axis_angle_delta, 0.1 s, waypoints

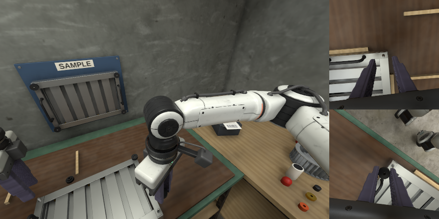R 345 -74 111, 1 0 -100, -64 77 0, 24. L 461 293 111, 0 0 -100, 95 30 0, 37. Base. Camera 156 -25 502, 82 -24 -52, -28 -96 0

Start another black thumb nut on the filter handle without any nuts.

right position: -2.3 0.8 0.0; rotation: 0.03 0.12 0.99 4.0; gripper: 0.0
left position: 0.0 0.1 0.1
base: 0.0 0.0 0.0
